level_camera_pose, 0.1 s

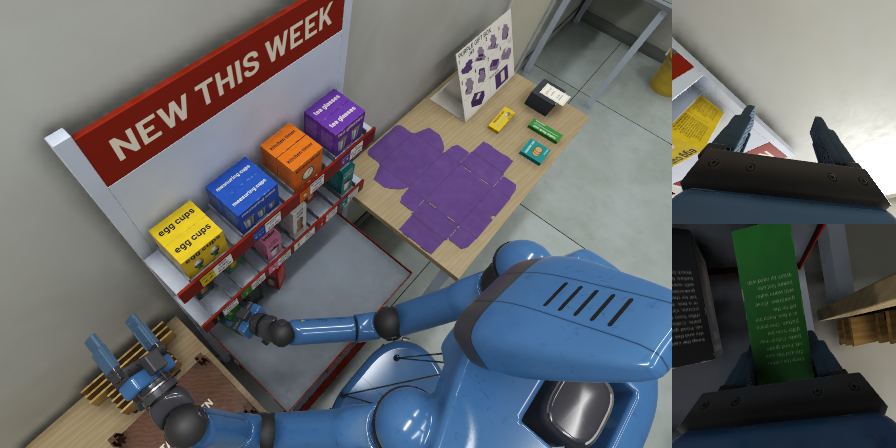R -254 1327 406, -82 41 41, -45 -1 -89, 60. L -365 836 210, -67 -23 71, -42 -67 -62, 79. Base. Camera 2160, 6 87 48, 100 -7 0
R437832352418541541455499411060 L409709302433477571458433438079 B500500500

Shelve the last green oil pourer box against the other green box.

R447831351415541534463500407057 L409709303
